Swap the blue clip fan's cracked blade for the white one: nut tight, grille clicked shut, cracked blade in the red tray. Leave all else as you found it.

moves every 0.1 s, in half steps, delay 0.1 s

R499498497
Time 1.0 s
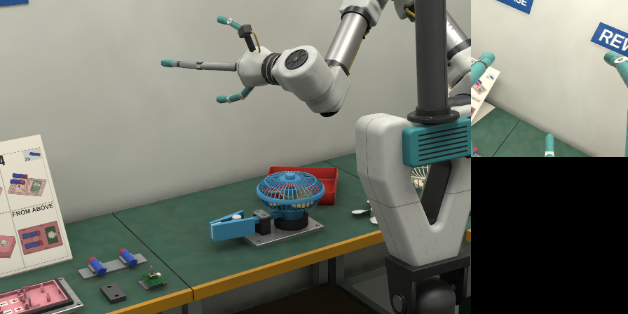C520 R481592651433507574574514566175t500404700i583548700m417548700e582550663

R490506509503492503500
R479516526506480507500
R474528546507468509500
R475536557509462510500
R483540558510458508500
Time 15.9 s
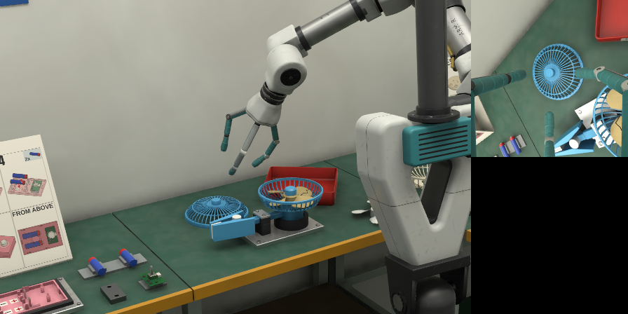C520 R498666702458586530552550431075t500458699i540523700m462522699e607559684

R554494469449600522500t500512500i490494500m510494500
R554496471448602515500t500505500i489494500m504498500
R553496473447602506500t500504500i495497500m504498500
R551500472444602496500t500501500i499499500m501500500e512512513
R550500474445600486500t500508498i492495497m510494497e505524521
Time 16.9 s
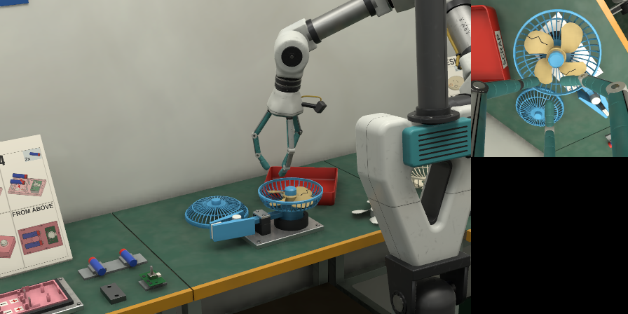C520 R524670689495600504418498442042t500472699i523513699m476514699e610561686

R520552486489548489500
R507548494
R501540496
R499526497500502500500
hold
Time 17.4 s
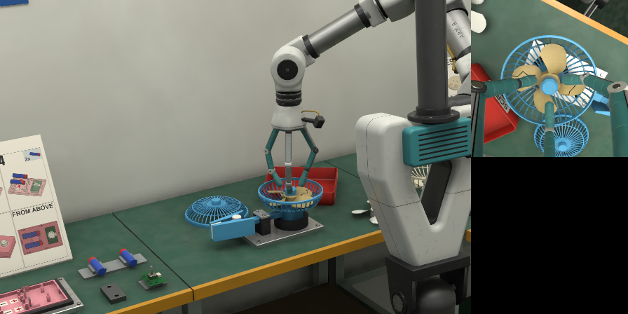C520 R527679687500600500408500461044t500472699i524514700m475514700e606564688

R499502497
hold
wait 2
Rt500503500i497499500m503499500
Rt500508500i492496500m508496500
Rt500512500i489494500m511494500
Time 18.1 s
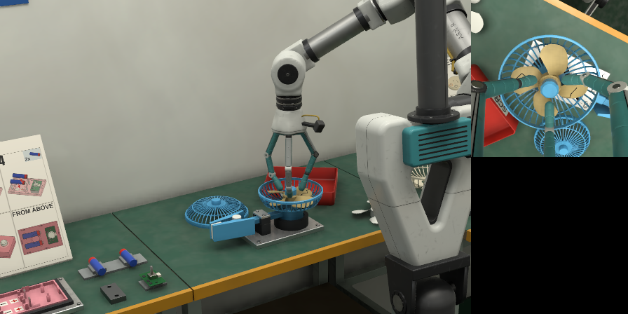C520 R527680687500600500408500461040t500474699i523513700m477514700e606565688

Rt500512500i490494500m511494500
Rt500503499i496497498m504497498
Rt500507497i489493495m510494496
Rt500513494i482489492m517490492
hold
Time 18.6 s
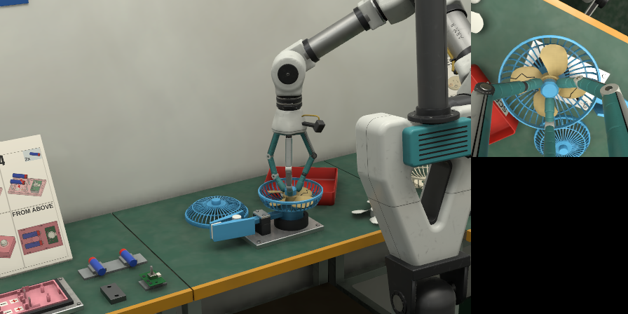C520 R527680687500600500408500461021t500483698i515509699m485509699e606565688

R499496497500496500500
R499496497500480500500t500512496i483491493
R499496497500460500500
R499496497500436500500
R499496497500416500500
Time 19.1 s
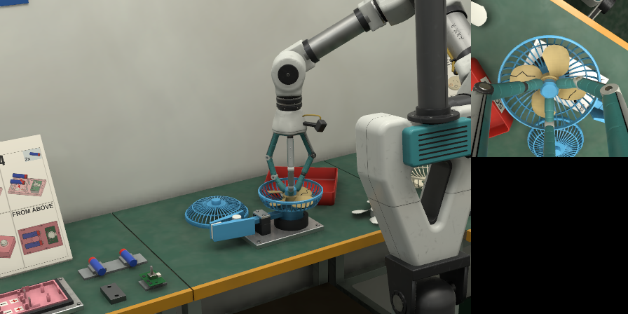C520 R527680687500600499416499445021t500483698i514509699m485508699e607567689

R499496497502392501500
R499496497502374501500
R497496497502362501500e512542526
R497496497501358498500i484490494
R497496497501356498500
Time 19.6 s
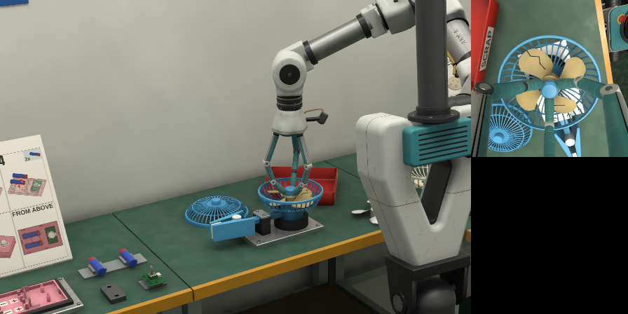C520 R527680687500600500488500401021t500483698i515509699m485508699e610574694

R497496497500356500500t500514495i481489492m519490492
R499496497500354500500t500516495i478488491m522489491e514538520
R500496496500354500500t500518494i476486489m524487489
R500496496502354501500
R500496496502354501500t500517494e511532515
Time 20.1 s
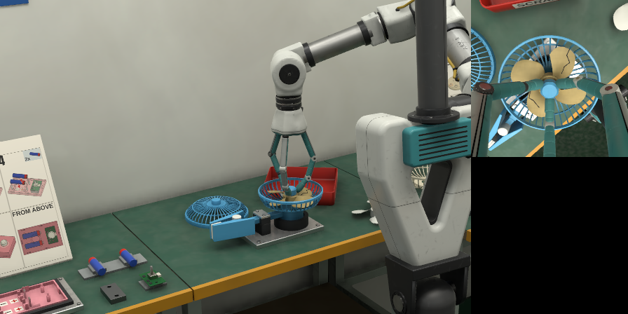C520 R527680687500600500579500439021t500483698i515508699m486509699e612582698

R500496496500356500500t500511497i483491494m516491494
R500496496500356500500
R500496496500356500500t500513496i481490493m519490493e510532514
R500496496500354500500t500512497i483491494m516491494
R500496496500354500500
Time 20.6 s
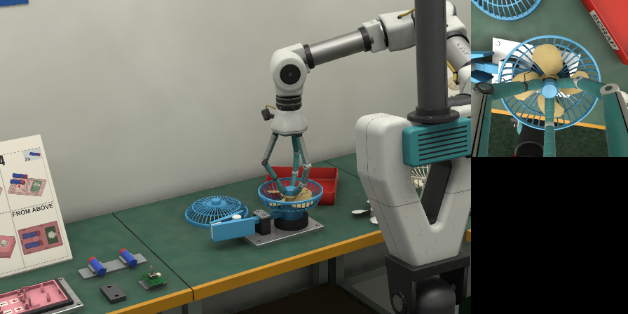C520 R527680687500600500589500546021t500483699i515509699m485509699e613588701

R500496496500354500500t500512496e507526509
R501496498500354500500t500513495i480489492m519489492
R501496498500354500500t500515495i478488491m522488491
R501496498500354500500t500517494i475486489m524487489
R501496498500356500500e506522507
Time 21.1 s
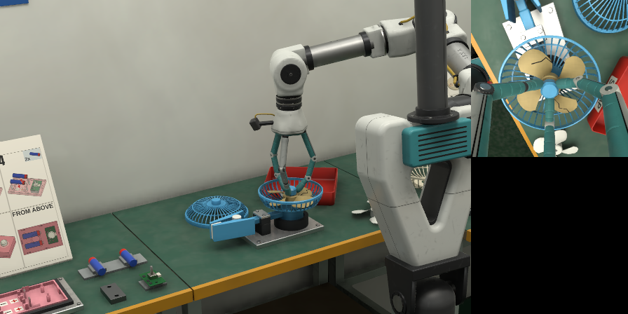C520 R527680687500600500515500599021t500483698i515509699m486509699e614594703

R501496498500356500500
R499496497500356500500
R499496497500354500500
R499496497500362500500
R499496497500400500500e501512503
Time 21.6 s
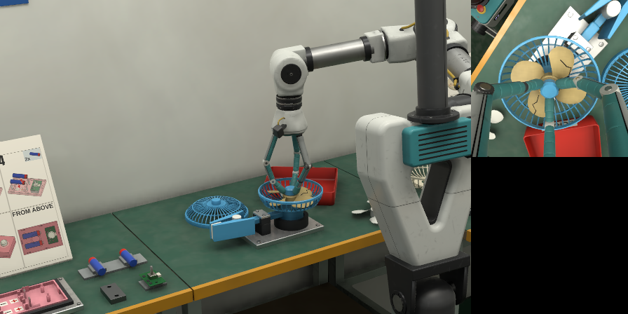C520 R527680687500600500423500564021t500483698i514508699m486509699e614599704

hold
R499496497502480501500t500511497i483492494m517491494
hold
hold
Ri483491493
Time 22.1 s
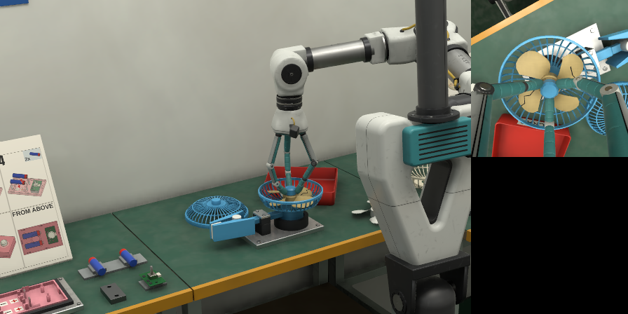C520 R527680687499600500410499544021t500483699i514509699m485509699e615598704

R499496497501504498500t500506498i491495497m509496497
R499496497501508498500t500501500i500500501m501500500
R499496497500538500500t500499500i501501500m499500500
R501498498500582500500t500498500i501501500m499501500
R501498498500624500500i501501499m498501499
R501498498500646500500t500497500i501501500m498501500e501482496
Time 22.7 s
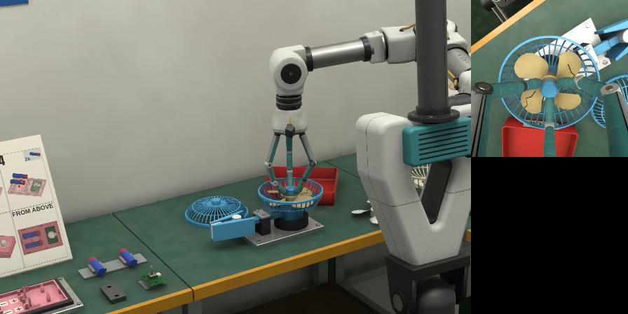C520 R527680687500600500425500566026t500481699i517510700m483510699e614597704

R499498497500654500500t500498500i502501500m498501500
R499498497500656500500t500498500i503502500m498501500
R499498497500658500500m498501500e498474493
R499500497500658500500t500499500
R500498496500658500500
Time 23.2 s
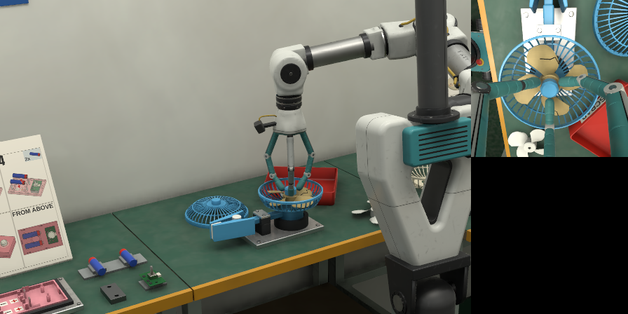C520 R527680687500600500536500593033t500477699i520512699m480512699e614592702

R500498496500656500500t500499500
R499498497500656500500
R499498497500656500500
R499498497500658500500e494466487
R499498497500658500500
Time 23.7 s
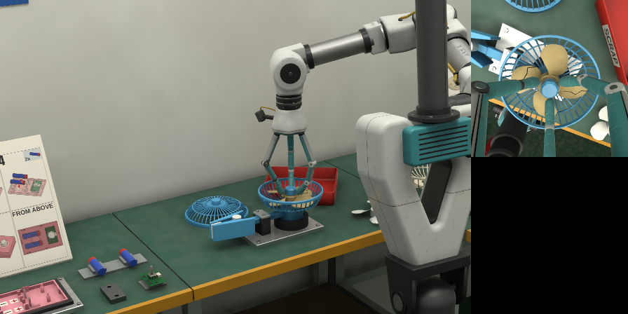C520 R527680687500600500598500520034t500477699i520512699m480512699e613588701

R499496497502658501500
R500498496500656500500e491464484
R499498497500656500500
R499498497500656500500
R499498497500656500500
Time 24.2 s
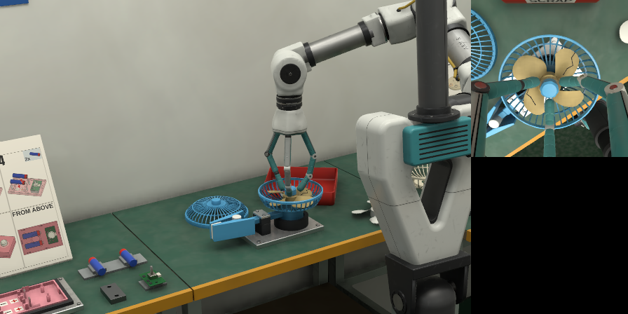C520 R527680687500600500551500414034t500477699i520512699m480512699e611579697

R501498498500658500500e489462479
R501498498500658500500
R499498497500658500500
R499496497500656500500
R499496497500656500500
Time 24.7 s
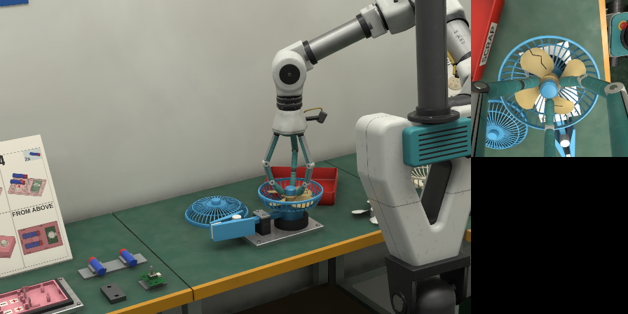C520 R527680687500600500454500411034t500477699i520512699m480512699e609570692

R501498498500630500500e485462473
R499498497500582500500
R501498498500538500500
hold
hold
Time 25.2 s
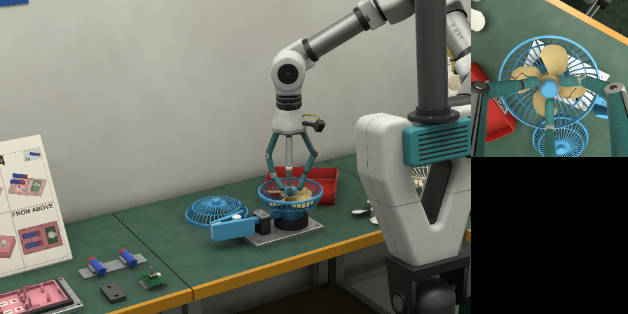C520 R527680687500600500408500461034t500477699i520512699m480512699e606565688

R499498497
Rt500501500i498499500m501499500
R499498497500496500500t500507500i493496500m506496500
R499498497500492500500t500500501i499499500m501499500
R499498497500490500500t500504499i494496498m506496498
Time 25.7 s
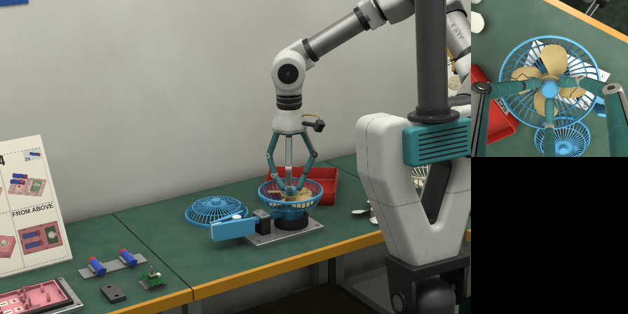C520 R527680687500600500408500460026t500480699i516510699m483509699e607565688

R499498497500484500500t500509497i488493496m512493496
R499498497500446500500t500514496i483490494m518490494
R499498497500400500500
R499498497500364500500i485490494m517493494
R499498497500348500500t500507498i490492496m512497496
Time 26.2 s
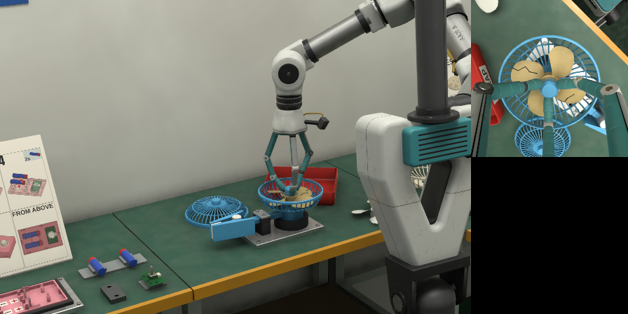C520 R527680687500600500436500423021t500482698i514509699m484507698e609570692

R499498497500344500500m513496496e517548530
R499498497500344500500t500509497i488491495m515495495
R499498497502344501500t500511497i486490495m517494495
R499498497502342501500i485489494m518494494
R499498497502342501500e508538518
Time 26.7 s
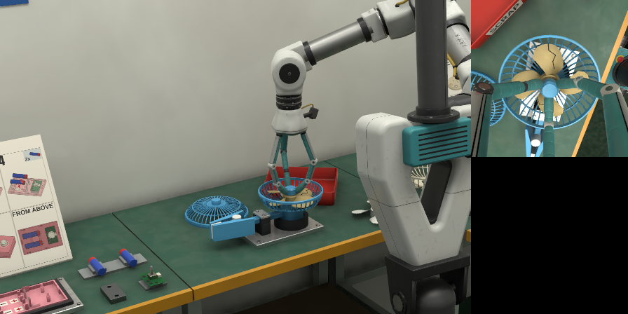C520 R527680687500600500541500409021t500483698i515509699m485507699e612579697

R499498497500342500500
R499498497500344500500
R499498497500344500500
R499498497502344501500e508534514
R499498497502342501500
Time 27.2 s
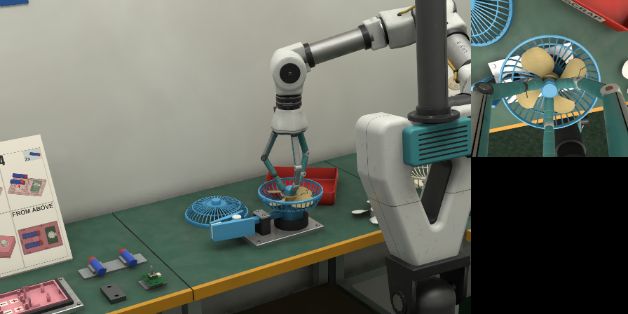C520 R527680687500600499600500497021t500483698i515509699m485508699e613587700

R499498497502342501500
R499498497500342500500e503528510
R499498497500344500500
R499498497500344500500
R499498497500342500500
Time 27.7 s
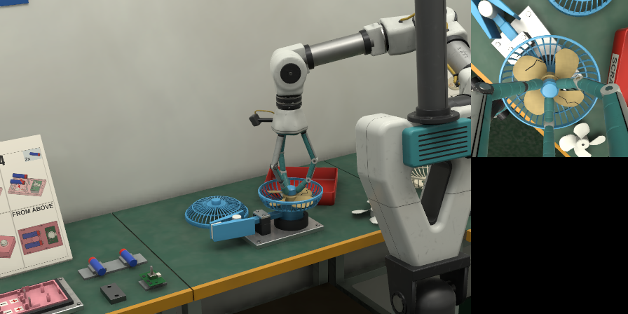C520 R527680687500600500546500589021t500483698i515509699m485508699e614592702

R499498497500342500500m518495494e504528508
R499498497500342500500
R499498497500344500500
R499498497500344500500e502522505
R499498497500352500500
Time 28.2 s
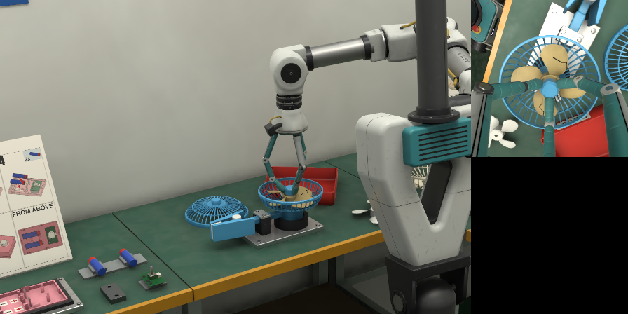C520 R527679687500600500441500580021t500483698i515509699m485508699e614597704

R499498497500392500500
R500498496500440500500
hold
hold
hold
